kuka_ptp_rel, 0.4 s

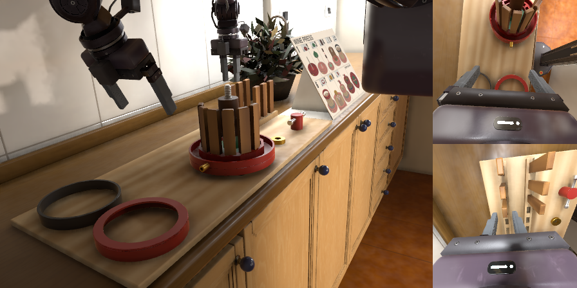R joints 112 28 -135 60 -70 33 31, 621 -318 163, 0 0 -100, -100 2 0, 32. L joints 129 59 -129 107 -57 35 -126, 477 206 217, 0 -46 -89, -100 -1 0, 110. Torso joints 818. Base. Camera 12 644 360, 55 -76 -35, -83 -56 -7

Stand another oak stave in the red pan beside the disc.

R: PTP_REL {A1 -2.82, A2 0.17, A3 0.62, A4 -0.40, A5 2.00, A6 -1.60, A7 0.80}
L: PTP_REL {A1 -0.04, A2 -0.06, A3 0.00, A4 -0.06, A5 0.02, A6 0.02, A7 0.00}
